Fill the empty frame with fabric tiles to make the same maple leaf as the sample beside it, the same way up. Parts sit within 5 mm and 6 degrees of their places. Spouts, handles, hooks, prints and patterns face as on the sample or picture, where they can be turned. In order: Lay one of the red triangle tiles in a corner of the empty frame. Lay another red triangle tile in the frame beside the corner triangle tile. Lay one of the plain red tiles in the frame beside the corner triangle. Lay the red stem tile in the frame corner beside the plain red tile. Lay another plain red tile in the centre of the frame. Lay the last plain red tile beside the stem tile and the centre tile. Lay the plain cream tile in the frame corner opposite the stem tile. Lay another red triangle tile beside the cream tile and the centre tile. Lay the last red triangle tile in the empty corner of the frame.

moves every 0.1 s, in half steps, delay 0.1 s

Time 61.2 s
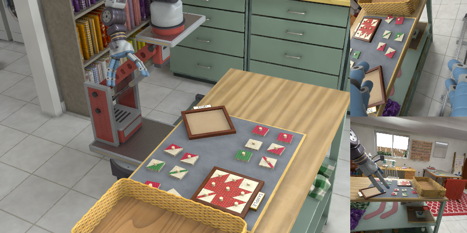C534 R433730656518577439405529509126t518426647i518574647m482574647r482426647e443600738

hold
B500495500
B500482500
B500466500
B500456499
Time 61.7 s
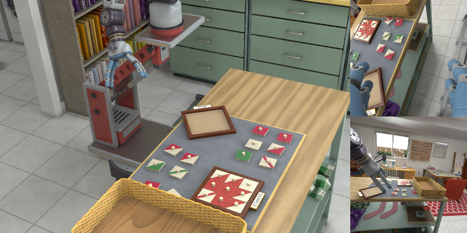C534 R431729652518577439405529509126t518426647i518574647m482574647r482426647e442600735

B500456499
B501466500
B501483500
hold
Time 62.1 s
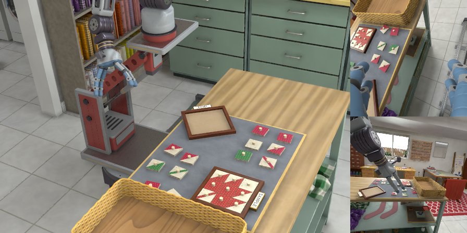C534 R423730637518577439405529509126t518426647i518574647m482574647r482426647e433600720

hold
hold
hold
hold
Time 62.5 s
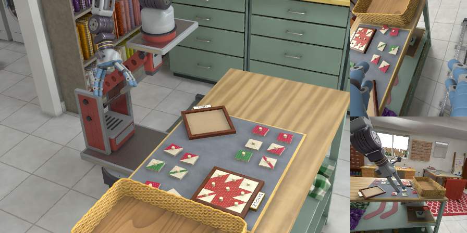C534 R423730638518577439405529509126t518426647i518574647m482574647r482426647e433600719

hold
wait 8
R507496495501500496500t500501500i500499500m500499500r500501500
R514492490502500492500t500504500i500496500m500496500r500504500
R524484482502498488500t500508500i500492500m500492500r500508500
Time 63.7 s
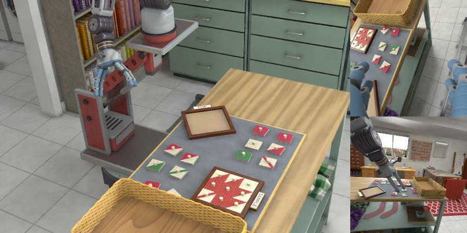C534 R424729637519577439405531510126t518427647i518573647m482573647r482427647e433600719

R534478474505498483500t500510500i500490500m500490500r500510500
R540474471510496482500t500510500i500490500m500490500r500510500
R543474470512496482500t500508500i500490500m500490500r500510500
R543472470511496484500t500506500i500489500m500489500r500511500
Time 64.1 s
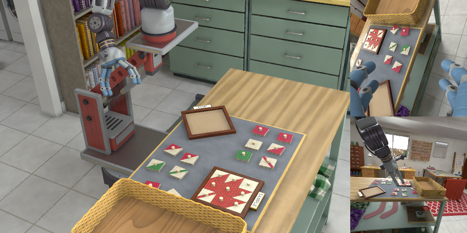C534 R431724631529577444409541509107t518439647i518561647m482561647r482439647e435599718

R545474468513496486500t500505500i500489500m500489500r500511500
R545472468516496489500t500506500i500489500m500489500r500511500
R545472466518498493500t500507500i500489498m500489498r500511498
R543472468517498495500t500508499i500489493m500489493r500511493
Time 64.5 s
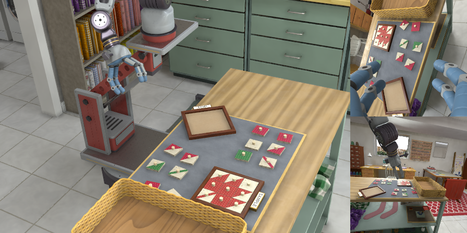C534 R441718625538580453413549512087t518446647i518549647m482549647r482451647e439600716

R543472468519498498500t500508500i500489489m500489489r500511489
R543472468518500501500t500508497i500490486m500490486r500510486
R545472468519502506500t500509494i500490490m500490490r500510490
R545472468518504510500t500509491i500490494m500490494r500510494
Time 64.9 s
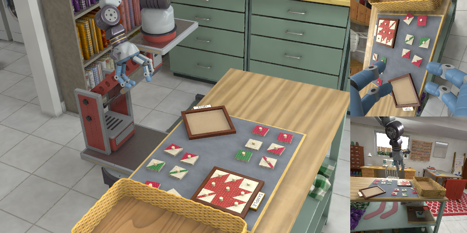C534 R451712618538585464413547518062t518456645i518534634m482534634r482466634e444601714

R547472466516504511500t500509488i500489498m500489498r500511498
R547472468515506515500t500509489i500494499m500494499r500506499
R545472468513510519500t500509493i500495500m500495500r500505500
R547470468510512520500t500508497
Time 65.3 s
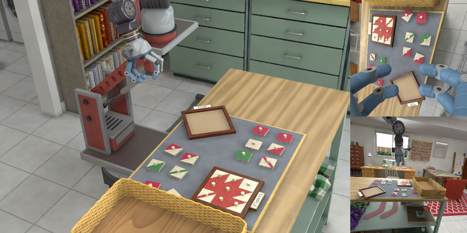C534 R460707611528592474410535526040t518468632i518524631m482524631r482476631e451602710

R547470468508514520500t500507500i500498500m500498500r500502500
R549472469506516523500t500506500
R549474469503518525500i500498499m500498499r500502499
R549474469497520524500t500504499i500495498m500495498r500505498
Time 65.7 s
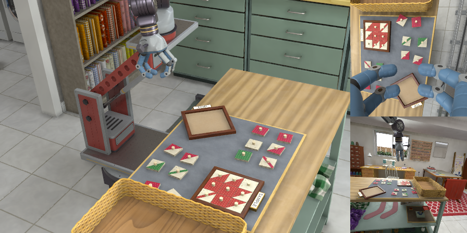C534 R470701605510597477409519537029t518477631i518522631m482522631r482478631e460603708

R547472468493522525500t500501500i500499500m500499500r500500499
R547472468491524525500i500501500m500501500r500499500
R549474469489526524500
R546474472485526524500r500499501
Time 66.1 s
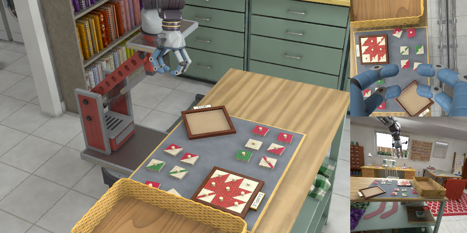C534 R480695598489596473414505551026t518479631i518520630m482520630r482479630e470606705

R544476474481524523500
R533482478482518517500
R521488486488512510500
R509496494
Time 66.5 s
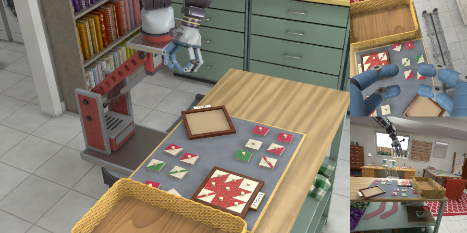C534 R487690593471589465423500564027t518478631i518521630m482521630r482479631e479610703

R502500498498502502500
hold
hold
hold
R502504500
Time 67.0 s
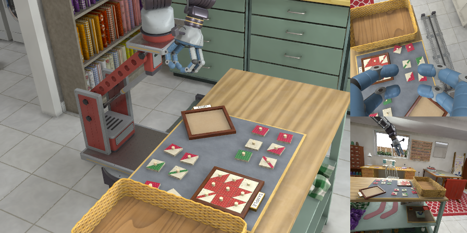C534 R488690592469588464424500565027t518478631i518521630m482521630r482479631e481610703

R502510498e504506499
R504520499e509514498
R504528499e513518498
R502532500e513522498
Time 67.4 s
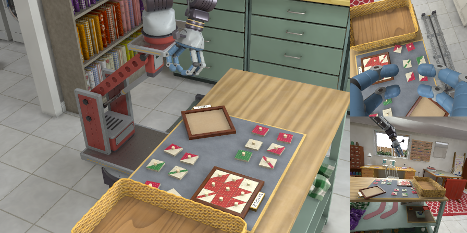C534 R489693592470588464424500565027t518478631i518521630m482521630r482479631e482612702

R500540498e513526498
R500548498e513528496
R500550500e513528496
R500544502e513528498
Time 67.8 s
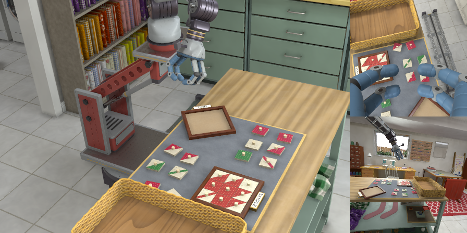C534 R489702592470588464424500565027t518478631i518521630m482521630r482479631e485617702

R500542500e513530498
R498540500e510530500
R500542500e511532498
R500538500e510532500
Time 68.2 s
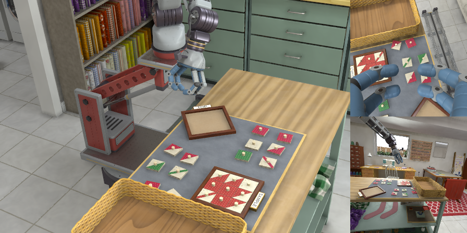C534 R489711592470588464424500565027t518478631i518521630m482521630r482479631e487623701

R500538500e510532500
R498538502e508532500
R500542502e508534500
R500544500e509536498
